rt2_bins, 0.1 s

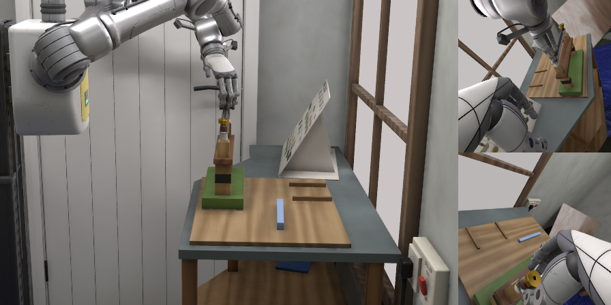R 533 131 254, 0 0 -100, 26 -97 0, 32, tips 15 27 134, 25 75 135, 7 75 135, -11 76 132. L 525 401 305, 0 0 -100, -50 87 0, 20, tips 14 -26 134, 16 -76 135, 7 -47 80, -11 -43 71. Camera 232 -1849 609, 15 96 -25, 99 -15 1

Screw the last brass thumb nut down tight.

0 128 127 128 129 128 166 176 128 128 128 128 128 128 128 128 128 128 128 128 128 128 128 128 128 128 205 128 128 128 128 128 128 128 128 128 128 128 128
